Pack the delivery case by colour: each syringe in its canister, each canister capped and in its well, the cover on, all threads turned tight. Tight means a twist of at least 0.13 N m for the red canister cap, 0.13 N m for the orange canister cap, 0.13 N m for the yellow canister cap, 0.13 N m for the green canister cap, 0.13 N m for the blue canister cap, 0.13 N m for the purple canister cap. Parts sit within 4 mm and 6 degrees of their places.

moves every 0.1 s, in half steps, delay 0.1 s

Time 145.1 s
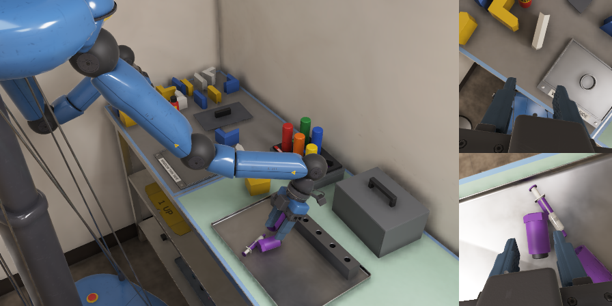C538 R525759485455587479457500590046e473691496 L422724609519594529583500444050e347707563

hold
hold
hold
hold
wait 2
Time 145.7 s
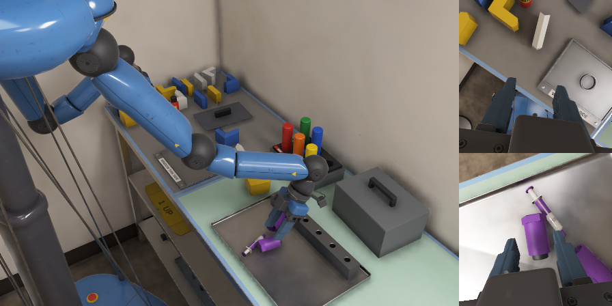C538 R524759485453586481462500593046e474691496 L422724609519594529583500445050e347707563

R502512500
R501526502499500498500
R501540502
R500550500500498500480
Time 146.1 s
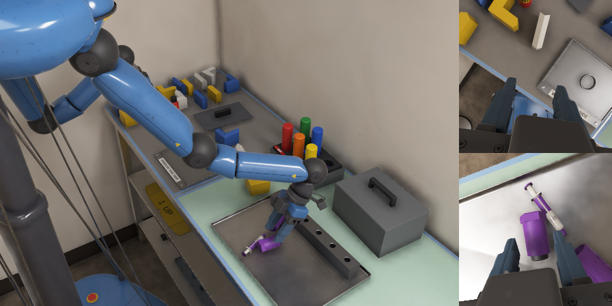C538 R525763485454587481462501593046e474690496 L422724609519594529583500445050e347707563

R500542500
R500530500
R502516500
R500504500
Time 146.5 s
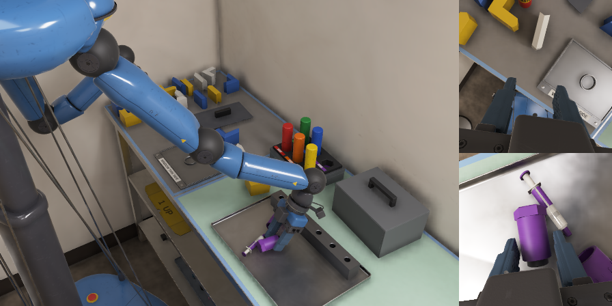C538 R525771485454586480461500592046e479687496 L422724609519594529583500444050e347707563

hold
hold
hold
hold
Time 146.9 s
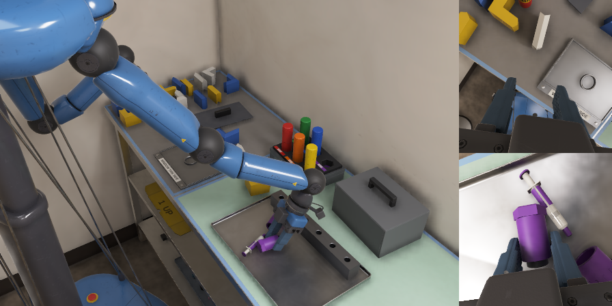C538 R525771485454587480461500592035e479686496 L422724609519594529583500445050e347707563

hold
R502486500501500494490
R502474500505502487490
R502470499510502478500
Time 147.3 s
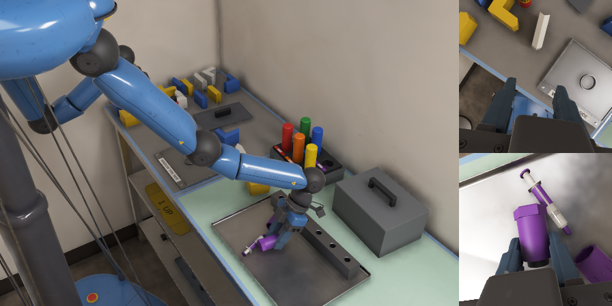C538 R525770485457588482462500592035e477688496 L422724609519594529583500445050e347707563

R502468499512500470500
R504468499513500466500
R506470500514500462500
R521470491523500444500
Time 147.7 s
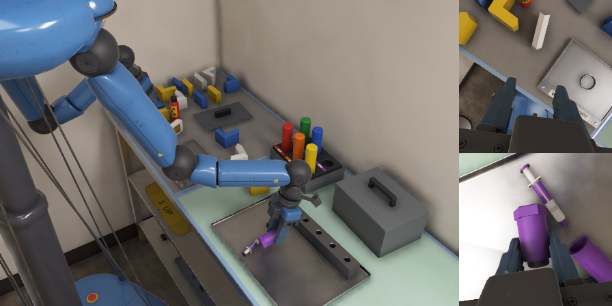C538 R526764485476596490462500593035e461699494 L422724609519594529583500445050e347707563

R538470481532502424500
R553472470537502412500
R561474464536500408500
R557478463532502415500
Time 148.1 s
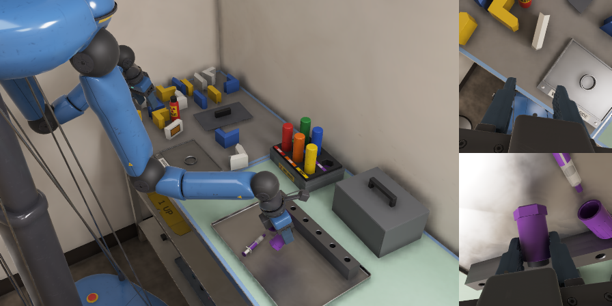C538 R535758481537592515463499593035e439707492 L422724609519594529583500444050e347707563

R550482465528502424500
R543486468522502438500
R531490475515504456500
R519492482509502473500
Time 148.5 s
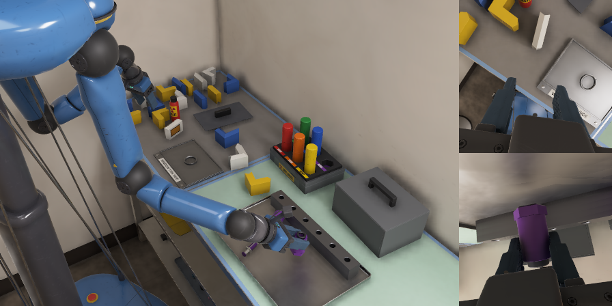C538 R545755474577557530464500593035e429708491 L422724609519594529583500445050e347707563

R508494492
R500496498501500496500
R498498500
R498498500
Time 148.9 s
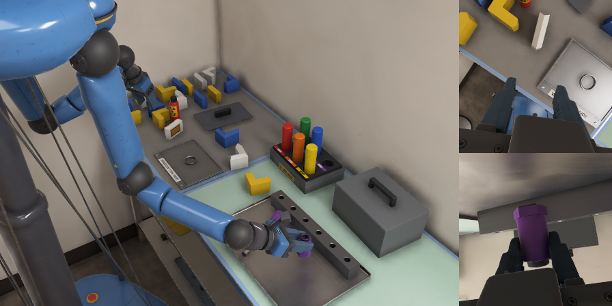C538 R547755472581549531464501593035e430708490 L422724609519594529583500445050e347707563

R498502500
R499510498500500502500
R497520497501500504500
R497526497
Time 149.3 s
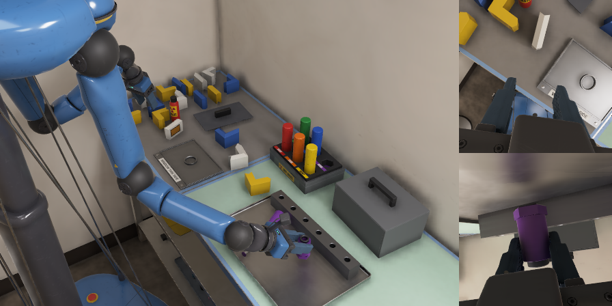C538 R547757472581550531464501593035e431708490 L422724609519594529583500445050e347707563

R498526500
R500516500
R498508500
R498502500
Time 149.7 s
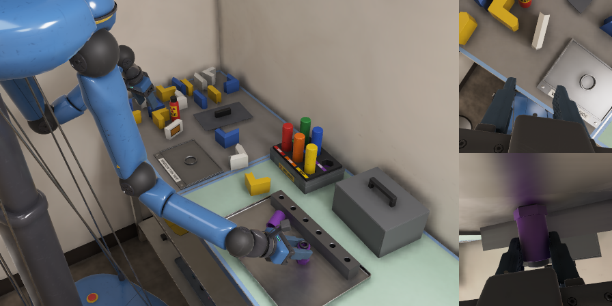C538 R547762472580551531464500593035e432707489 L422724609519594529583500445050e347707563

hold
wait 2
R498502500500500502515
hold
hold
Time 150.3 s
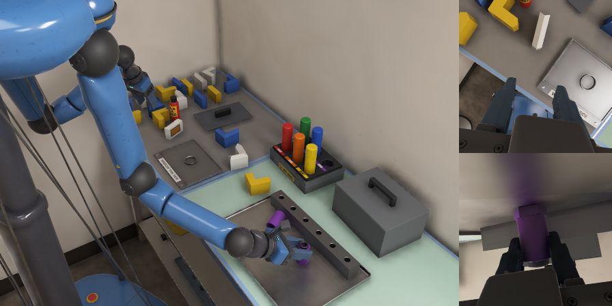C538 R547762472580551531464500593035e433707489 L422724609519594529583500445050e347707563

hold
hold
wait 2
R500498502
R500490502
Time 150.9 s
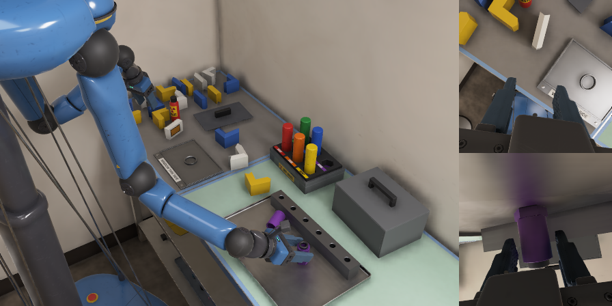C538 R547763472580551531464500593050e433707489 L422724609519594529583500444050e347707563

R500476500
R500456500
R500434500
R484434504498494500488
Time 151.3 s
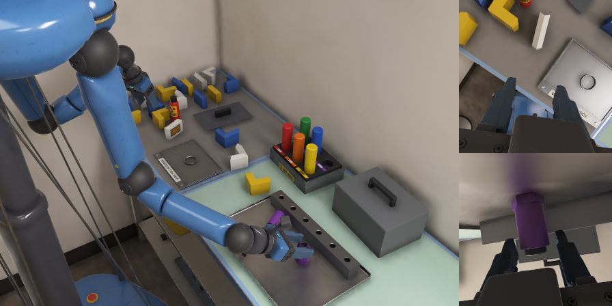C538 R547758472580551531464500593050e431708490 L422724609519594529583500445050e347707563

R453460513497484503500
R422494521498472508500
R398520530496462509500
R387534531496458509500
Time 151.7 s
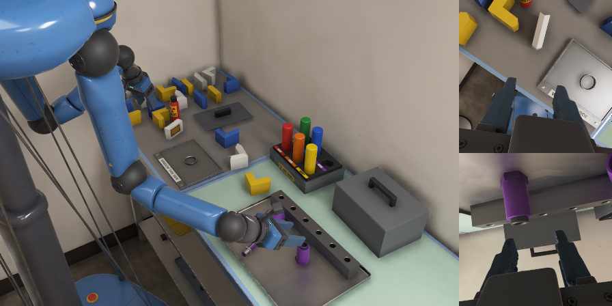C538 R537749475575554539454500589048e425708493 L422724609519594529583500445050e347707563

R385538530496458509500
R402532527496462507500
R433524520497472505500
R462514511498484501500
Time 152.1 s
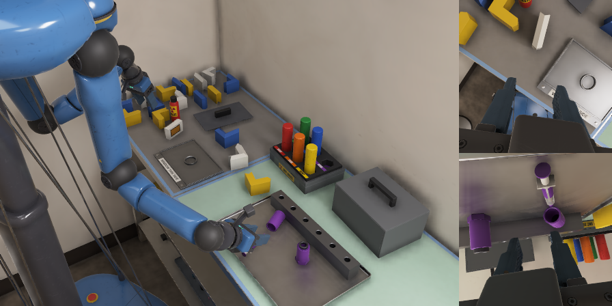C538 R513756481557560556430500571038e418709497 L422724609519594529583500445050e347707563

R482506506
hold
hold
R502512500500498502500
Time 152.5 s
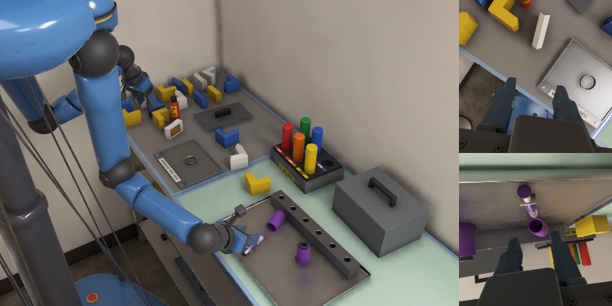C538 R508758482552561559425500566038e417709498 L422724609519594529583500445050e347707563

R502528500
R502542500
R500550500500500500479
R500542500
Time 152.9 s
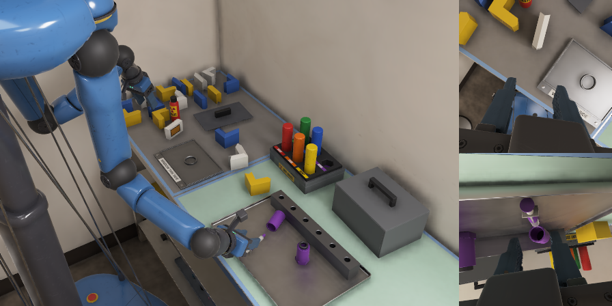C538 R509763483551562560424500565038e418709497 L422724609519594529583500445050e347707563

R500530500
R500516500
R498508500498500501494
hold
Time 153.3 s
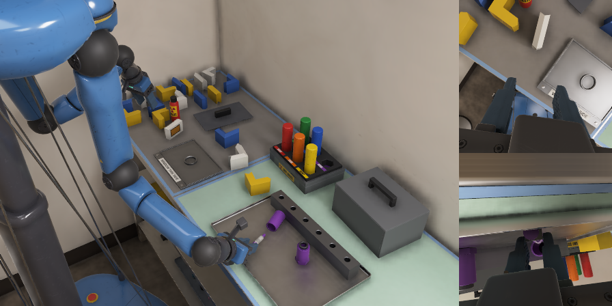C538 R509769483552561560424500565021e420709496 L422724609519594529583500445050e347707563

hold
hold
hold
R500492500
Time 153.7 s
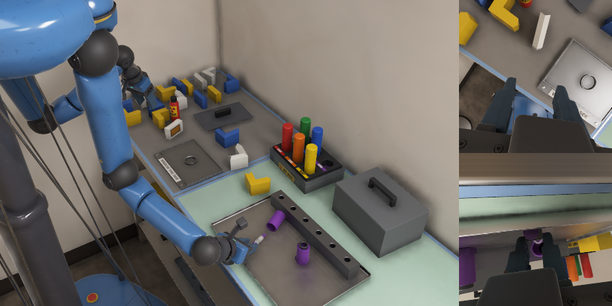C538 R509769483552561560424500565020e420709496 L422724609519594529583500445050e347707563

R500472500
R500444500492498506500
R500428498482494514500
R514418495464488526500
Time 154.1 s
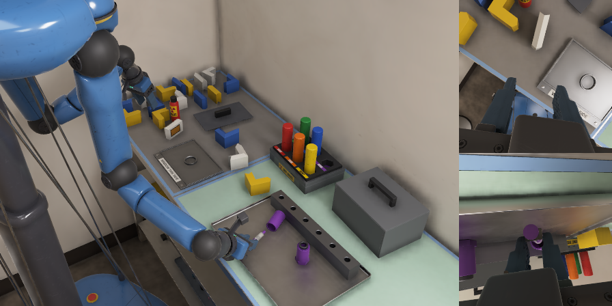C538 R509763482550564558424500565020e418709497 L422724609519594529583500444050e347707563

R531418491449484539500
R562424485433482545500
R588434479424480547500
R603442475422480546500
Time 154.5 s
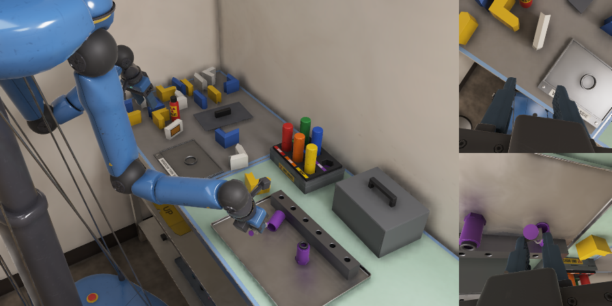C538 R516746480524592532417502556020e430708492 L422724609519594529583500444050e347707563

R605450475421480544500
R589466482427482537500
R570482485436484531500
R553494485444484525500
